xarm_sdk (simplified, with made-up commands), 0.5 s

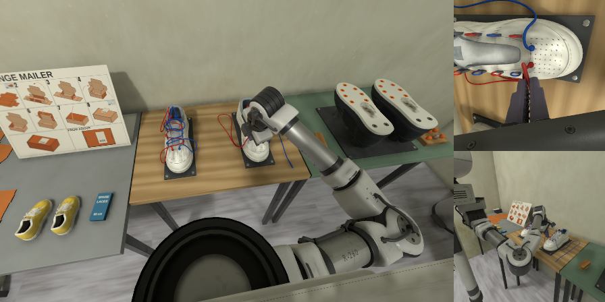R 663 -169 109, 36 -2 -93, -90 -26 -35, 4. Base. Head -9 54. Camera 243 -12 618, 59 -10 -80, -16 -99 0
arm.set_servo_cartesian([663.4, -168.9, 109.4, -159.6, -6.4, -76.2])
arm.set_gripper_position(30)
base.move(0.0, 0.0, 0.0)
head.move(-9.4, 53.5)

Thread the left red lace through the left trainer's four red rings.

arm.set_servo_cartesian([669.9, -192.8, 108.4, -158.5, -3.1, -86.1])
arm.set_gripper_position(2)
base.move(0.0, -0.1, 0.0)
